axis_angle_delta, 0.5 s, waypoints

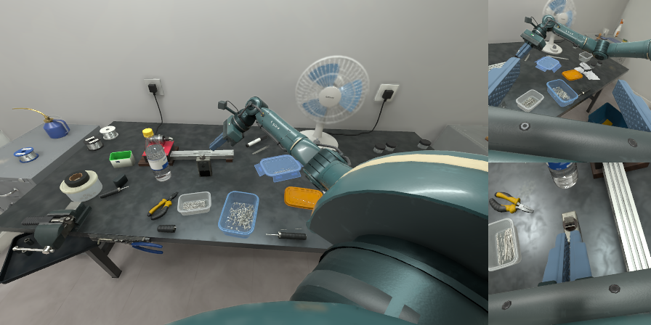R 615 -360 141, 44 59 -68, 80 -60 0, 4. L 473 97 371, -8 -99 -7, -99 7 7, 110. Camera 94 -56 560, 58 -50 -64, -66 -76 0

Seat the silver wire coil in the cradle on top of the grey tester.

right position: 2.0 2.3 -0.5; rotation: -0.12 -0.33 -0.93 0.2; gripper: 0.6
left position: 0.0 0.0 0.0
